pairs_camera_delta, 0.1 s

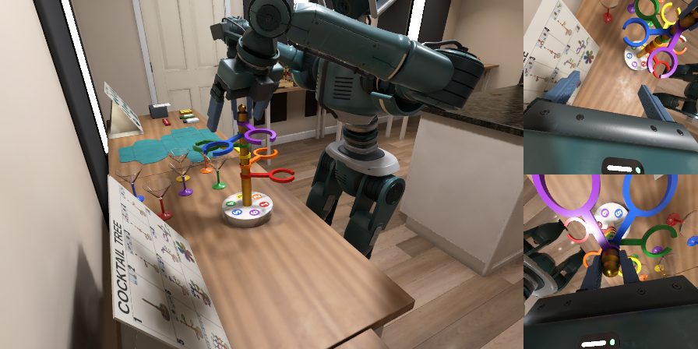R -55 -171 836, 3 89 45, -98 11 -15, 29. L -50 -110 575, -31 61 73, 75 -31 58, 100. Base. Camera 566, -2 -89 -46

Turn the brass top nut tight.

R: position x=+0 y=-1 z=+0 rotation rx=+1.1 ry=+26.9 rz=+13.3 grip=-29 | L: position x=+0 y=+0 z=+0
